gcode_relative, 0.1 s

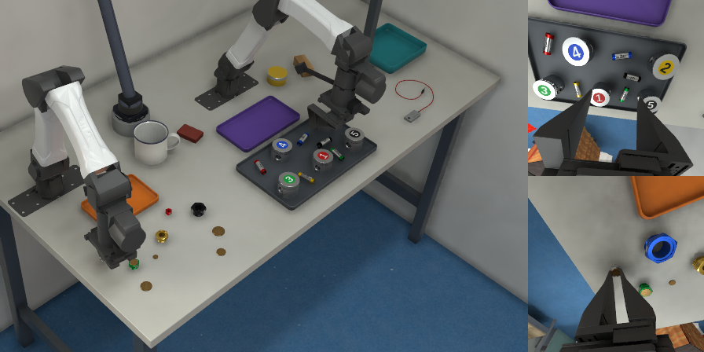R 319 -340 27, 0 0 -100, 16 99 0, 14. L 399 297 118, -3 -3 -100, 6 100 -3, 75. Camera 1273 -1006 1395, -45 56 -69, 72 69 9

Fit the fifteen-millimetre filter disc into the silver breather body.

T1 G91 G1 X0.0 Y0.0 Z0.0 A0.0 B0.0 C0.0 S10.3
